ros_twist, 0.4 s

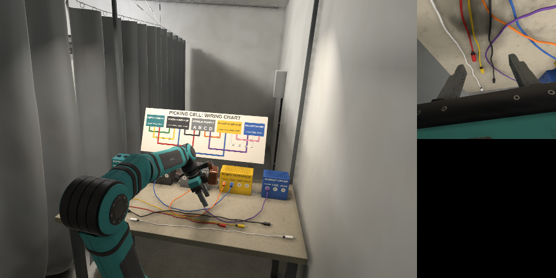R 401 -198 106, -3 -44 -90, 100 -7 0, 74. Base. Camera -642 -194 721, 95 -1 -31, 0 -100 3

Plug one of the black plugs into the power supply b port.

twist: {linear: {x: -0.020, y: -0.244, z: -0.006}, angular: {x: -0.05, y: 0.01, z: -0.01}}
gripper: {position: 0.074}
cmd_vel: {linear: {x: 0.000, y: 0.000}, angular: {z: 0.000}}
